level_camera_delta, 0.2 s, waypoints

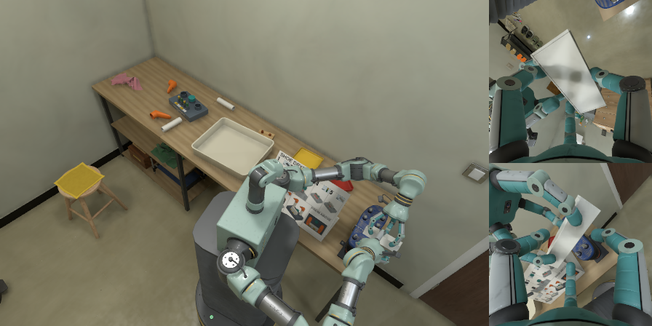R 567 1062 547, 64 51 58, -26 85 -46, 72, tips 0 -44 147, 38 22 147, -38 22 147. L 593 1059 575, -29 83 -47, 64 53 56, 73, tips 0 40 146, 40 -24 147, -41 -24 147. Base. Camera 1429, 4 75 66, 100 -5 0

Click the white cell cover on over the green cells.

R515511514500500500499t500500500i500500500m500500500 L500500501500500500486t500493499i495505498m505505500 B500500500
